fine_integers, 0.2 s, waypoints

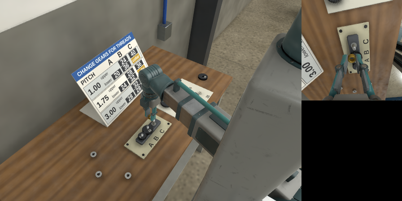R 201 540 103, -1 0 -100, -13 -99 0, 21. Camera -281 200 833, 56 39 -73, 58 -82 1
20076,54031,10333,31352,-1972,-153,2070

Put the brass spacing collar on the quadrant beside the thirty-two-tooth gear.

21395,53013,9431,31394,-37,48,1111
